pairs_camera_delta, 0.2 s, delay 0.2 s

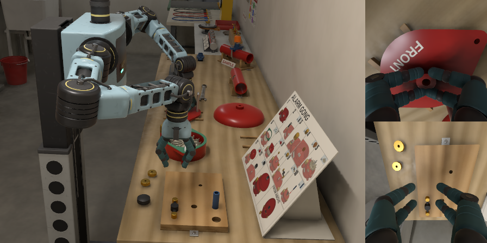R -21 113 1230, -4 91 41, 100 4 0, 38, tips 19 -27 131, 19 27 131, -19 27 131, -19 -27 131. L 4 -36 1831, -4 91 41, 66 -29 70, 5, tips 19 11 107, 19 -11 107, -19 -6 108, -19 5 107. Base. Camera 733, 4 -91 -41

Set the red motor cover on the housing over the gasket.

R: position x=+0 y=+0 z=+0 grip=+1 thumb thumb_x=+0 thumb_y=+0 thumb_z=+0 index index_x=+0 index_y=+0 index_z=+0 middle middle_x=+0 middle_y=+0 middle_z=+0 ring ring_x=+0 ring_y=+0 ring_z=+0 | L: position x=+1 y=-12 z=-6 rotation rx=+0.0 ry=+0.0 rz=+0.1 grip=-5 thumb thumb_x=+0 thumb_y=-12 thumb_z=-9 index index_x=+0 index_y=+16 index_z=-14 middle middle_x=+0 middle_y=+17 middle_z=-17 ring ring_x=+0 ring_y=-16 ring_z=-16 | base forward=+0 left=+0 turn_left=+0.0
